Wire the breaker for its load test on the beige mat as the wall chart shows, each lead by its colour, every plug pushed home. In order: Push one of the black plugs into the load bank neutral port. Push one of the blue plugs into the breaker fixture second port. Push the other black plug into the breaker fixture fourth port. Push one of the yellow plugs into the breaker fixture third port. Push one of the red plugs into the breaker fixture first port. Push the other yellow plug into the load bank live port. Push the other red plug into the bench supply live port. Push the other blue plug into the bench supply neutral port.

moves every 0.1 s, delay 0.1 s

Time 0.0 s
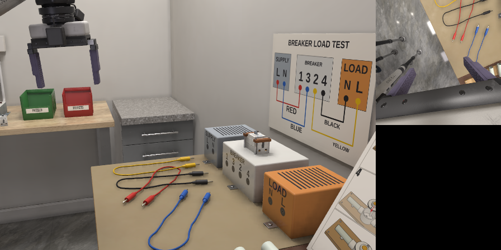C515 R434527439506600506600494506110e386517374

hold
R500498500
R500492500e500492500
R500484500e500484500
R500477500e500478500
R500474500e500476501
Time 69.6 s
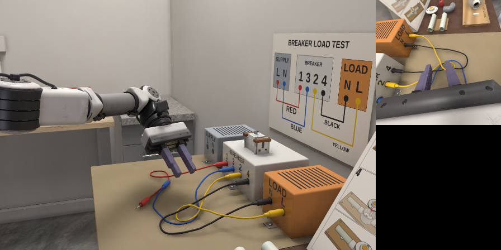C515 R498577436546559434417501444029e422530399

R469509522501531502500
R471508519501531501500
R474509517501531501500e514469545
R478509515501531501500e511477542
R482509511501530500500e507492531
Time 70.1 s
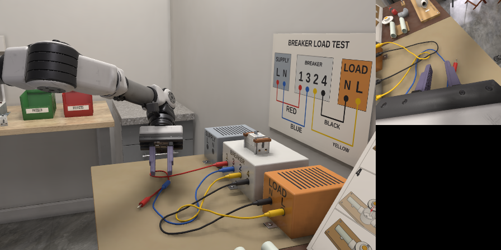C515 R481582447500560420400501500029e433516422

R486510507501526500500e505501522
R490508504501520500500e503502514
R494505503501513500500e503502510
R497503501500507500500
hold
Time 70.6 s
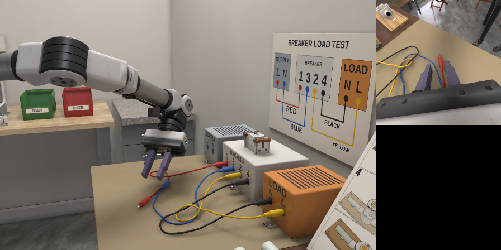C515 R476586450472561426407500536029e435514433

hold
hold
R497504495501500500496e500496498
R494509489501500500494e499491496
R491516483500500500500e498488496
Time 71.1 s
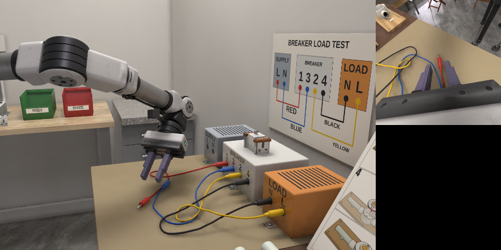C515 R475587450470562427407500538029e435514433

R490521481e499495495
R492521485e499501494
R495518491
R498512496
R500506499
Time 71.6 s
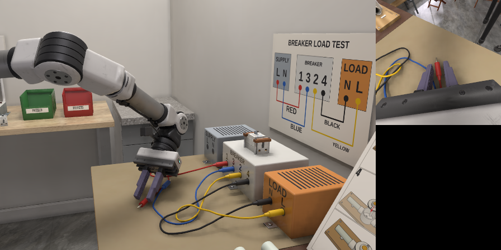C515 R471597442470562427407500538023e435512431

R500502500
hold
R500500500500500500476
hold
hold
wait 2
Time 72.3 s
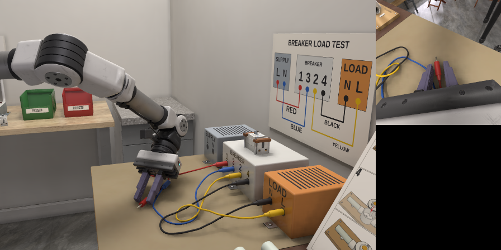C515 R471598442470562427407500538021e435513430

hold
hold
hold
R500496501500499500500
R501491502500496500500
R502484505500491500500
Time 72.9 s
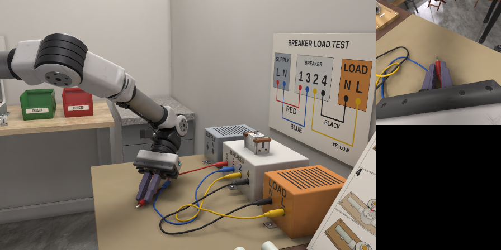C515 R471598442471562427407500538011e435513430

R504479509500485501500
R506477514500479501500
R508478518500474500500
R509481523500471500500
R509484528500471500500
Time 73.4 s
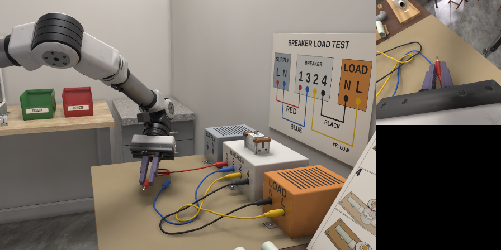C515 R474587447494561421400500507011e433502432

R510488533500471500500e497485508
R511491536500470500500e499496501
R511494538501470500500e500499502
R512496540501471500500e500501500
R513497543500470500500e501504500
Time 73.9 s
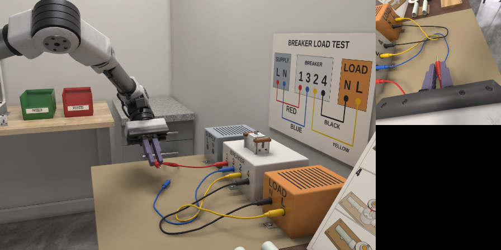C515 R479581465535562430411500455011e432496435

R514500543500470500500e502506502
R514502544500470500500e503510499
R515503544500470500500e502508497
R516505543501470500500
R516506542501470500500
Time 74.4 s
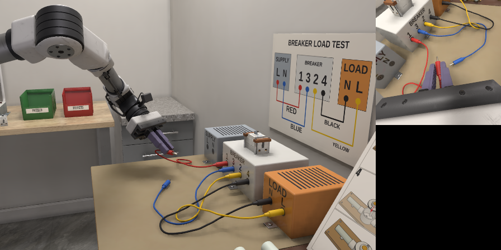C515 R485580485564561454442499418011e433500435

R517507540501470500500
R518508537501470500500
R519509533501470500500
R520509529500471500500e499502491
R520509523500476500500e499502492
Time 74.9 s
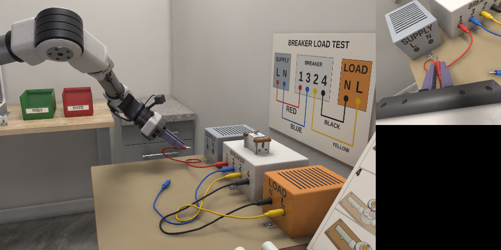C515 R494584506579561494493500400011e433501434

R519508517501481501500
R516506511501487501500
R513504506501493500500
R509503503500497500500
R506501501
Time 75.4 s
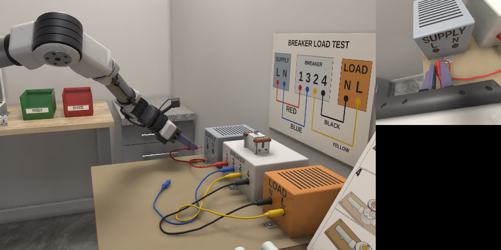C515 R503587517576562522528500404011e433503432

R503500501
hold
hold
hold
hold
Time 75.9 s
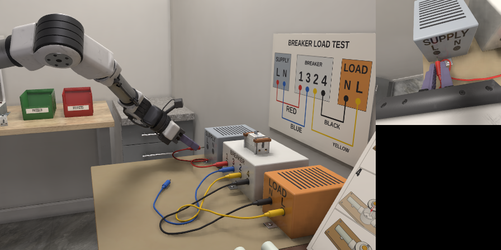C515 R505588517575562523529500404011e433504433

R502499499
R504499500
R506499501
R505500502
R505500501
R505500501
